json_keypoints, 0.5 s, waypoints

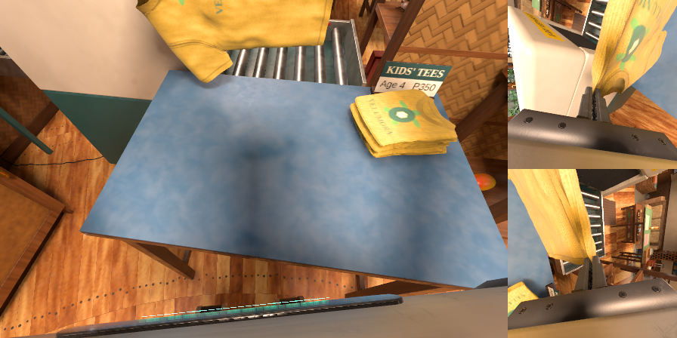R 699 -224 371, 74 -2 -67, 67 -2 74, 4. L 707 173 372, 75 -2 -66, -66 1 -75, 4. Base. Head -5 57. Camera 110 -6 478, 54 -5 -84, -9 -100 0
{"right": {"points": [609.7, -221.4, 451.2, 690.9, -223.3, 362.1, 706.7, -223.8, 379.6]}, "left": {"points": [617.0, 174.9, 451.8, 698.8, 173.1, 363.2, 714.5, 172.8, 380.9]}, "base": [0.0, 0.0, 0.000], "head": [-0.088, 0.996]}

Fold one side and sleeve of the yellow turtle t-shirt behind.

{"right": {"points": [623.1, -221.7, 439.4, 708.0, -222.5, 354.0, 721.2, -222.6, 369.6]}, "left": {"points": [624.2, 174.7, 441.0, 709.1, 174.2, 355.4, 722.8, 174.2, 371.8]}, "base": [0.0, 0.0, 0.001], "head": [-0.087, 0.995]}
